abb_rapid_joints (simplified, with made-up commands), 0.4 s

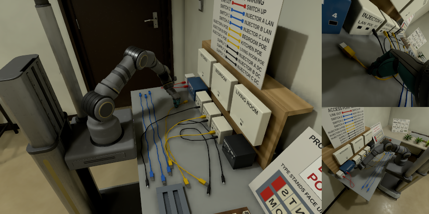R joints -39 57 13 77 -46 74 141, 434 269 763, 0 0 -100, 37 -93 0, 0, tips 14 32 105, 19 39 105, 7 41 106. Torso joints 497. Base. Camera 223 -690 1455, 10 81 -58, 98 -17 -7
MoveAbsJ [-39.5,56.7,13.1,76.9,-45.7,74.0,140.7], v10, fine, tool0;
g_MoveTo 0.0;
Set_thumb [13.6,31.6,105.4];
Set_index [19.2,39.3,104.5];
Set_middle [6.9,40.8,105.9];
Set_torso [496.8];
Set_base [0.0,0.0,0.0];

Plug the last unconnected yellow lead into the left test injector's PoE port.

MoveAbsJ [-42.0,57.2,16.0,77.1,-50.5,72.4,138.4], v100, fine, tool0;
Set_thumb [13.9,47.7,99.6];
Set_index [17.7,34.5,102.7];
Set_middle [4.9,33.8,102.3];
